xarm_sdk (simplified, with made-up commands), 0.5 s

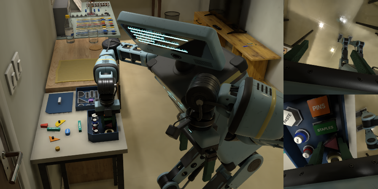R 374 -249 807, 0 0 -100, -98 20 0, 37. L 297 362 1095, 0 0 -100, 0 -100 0, 110. Base. Camera 636 839 1641, -32 -80 -52, -93 37 0
right.set_servo_cartesian([373.6, -249.2, 807.5, -179.8, 0.1, -101.8])
right.set_gripper_position(286)
left.set_servo_cartesian([297.1, 361.5, 1095.2, 179.9, 0.0, 0.1])
left.set_gripper_position(850)
base.move(0.0, 0.0, 0.0)

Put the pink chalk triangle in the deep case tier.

right.set_servo_cartesian([373.5, -249.2, 829.7, -179.9, 0.2, -101.8])
right.set_gripper_position(272)
left.set_servo_cartesian([297.2, 361.5, 1095.2, 179.9, 0.0, 0.1])
